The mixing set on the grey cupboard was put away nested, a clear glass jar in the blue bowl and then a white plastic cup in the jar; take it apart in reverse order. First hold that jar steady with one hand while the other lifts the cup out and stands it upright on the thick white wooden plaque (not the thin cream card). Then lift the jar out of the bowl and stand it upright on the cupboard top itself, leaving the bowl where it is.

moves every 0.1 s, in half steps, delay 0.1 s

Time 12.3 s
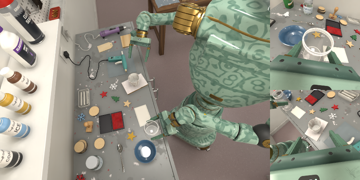C560 R482670401474574438408499538094e568640443 L494692301417553483480501598079e607659282

L500510500
L500498500
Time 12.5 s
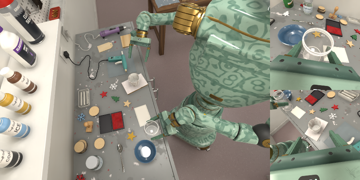C560 R482670401474574438408499538094e568640443 L494693301417553483480500598079e607659283

hold
L500498500
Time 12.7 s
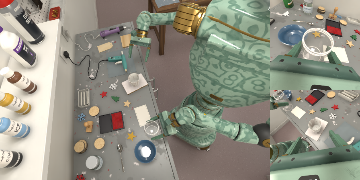C560 R482670401474574438408499538094e568640443 L495693301416552483480500598079e607659283

hold
hold
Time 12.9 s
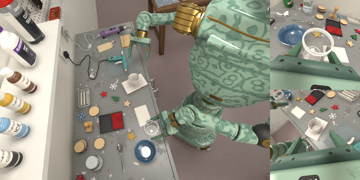C560 R482670401474574438408500538094e568640443 L494693301417553483480500598079e607659283

hold
L500500500500500500517
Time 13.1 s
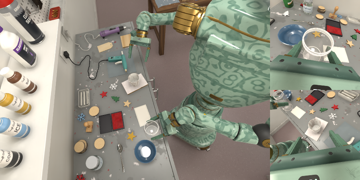C560 R482670401474574438408499538094e568640443 L495693301417553483480501598079e607659283

hold
hold
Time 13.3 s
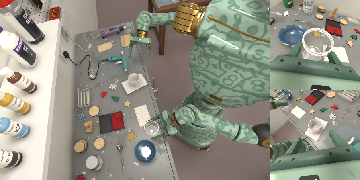C560 R482670401474574438408499538094e568640443 L494693301417553483480501598090e607659283

hold
hold
Le510516521
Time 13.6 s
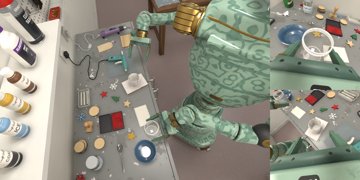C560 R482670401474574438408499538094e568640443 L494693301417553483480501598096e607659283

Le516528541
Le517530551
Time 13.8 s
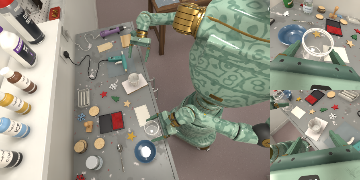C560 R482670401474574438408499538094e568640443 L494693301417553483480501598096e607660284

L507494501e519524541
L520484503e523516522
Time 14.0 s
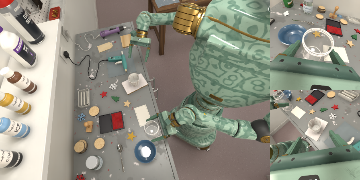C560 R482670401474574438408499538094e568640443 L494693301417553483480501598096e609663289

L538466507e533514504
L559444511
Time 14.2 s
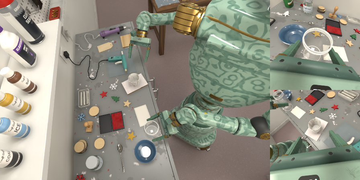C560 R482670402474574438408500538094e568640443 L495692301417553483480501598096e611665292

L574430514
L579422516503498500500
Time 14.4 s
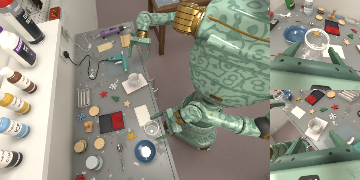C560 R482670401474574438408500538094e568640443 L502686302417553483480501598096e616667291

L571430516
L552450512e528512517
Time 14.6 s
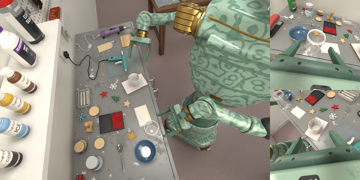C560 R482670401474574438408500538094e568640443 L510678304417553483480500598096e622668291

L531470505e519512521
L513486501e507506516
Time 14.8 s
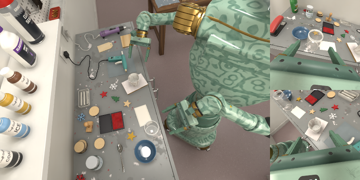C560 R482670401474574438408500538094e568640443 L516672305417553483480499598096e625670292

hold
hold
